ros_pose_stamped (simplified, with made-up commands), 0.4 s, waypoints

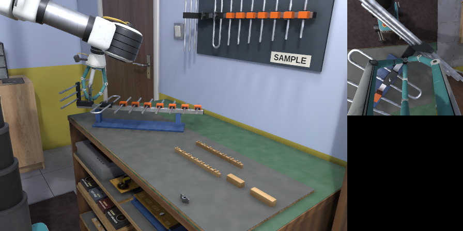R 400 56 125, -14 17 -98, 60 80 5, 15, tips 0 -13 198, 17 6 199, -9 5 197. Base. Camera -57 -1120 453, 58 75 -32, 79 -61 2
pose: {position: {x: 0.4004, y: 0.0563, z: 0.1249}, orientation: {x: -0.311, y: -0.944, z: -0.059, w: 0.094}}
gripper: {position: 0.0149}
thumb: {thumb_x: 0.0000, thumb_y: -0.0130, thumb_z: 0.1978}
index: {index_x: 0.0172, index_y: 0.0059, index_z: 0.1993}
middle: {middle_x: -0.0091, middle_y: 0.0050, middle_z: 0.1968}
base: {forward: 0.0000, left: 0.0000, turn_left: 0.000}

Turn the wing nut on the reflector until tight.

pose: {position: {x: 0.3992, y: 0.0548, z: 0.1249}, orientation: {x: -0.455, y: -0.887, z: -0.039, w: 0.059}}
gripper: {position: 0.0140}
thumb: {thumb_x: 0.0000, thumb_y: -0.0151, thumb_z: 0.1990}
index: {index_x: 0.0118, index_y: 0.0069, index_z: 0.1982}
middle: {middle_x: -0.0107, middle_y: 0.0061, middle_z: 0.1975}
base: {forward: -0.0001, left: -0.0002, turn_left: 0.000}
